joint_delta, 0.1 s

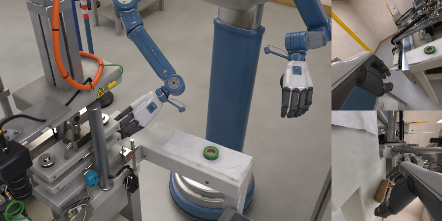R joints 67 5 -113 72 15 -89 58, 793 -37 35, 24 -76 -61, 96 30 1, 116, tips 21 -2 177, 30 135 178, 6 135 178, -18 136 173, -39 136 151. L joints -32 21 25 139 10 -68 29, 451 513 154, 19 9 -98, -87 -45 -21, 24, tips 21 -43 177, 30 -89 178, 6 -89 178, -18 -90 173, -39 -92 155. Torso joints 880. Camera 1650 828 1087, -62 -47 -63, -60 80 -1

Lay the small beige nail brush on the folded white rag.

R495496495489497509506500t500500500i500500500m500500500r500500500l500499501 L500500500500501500500499t500500500m500500500r500500500l500500500
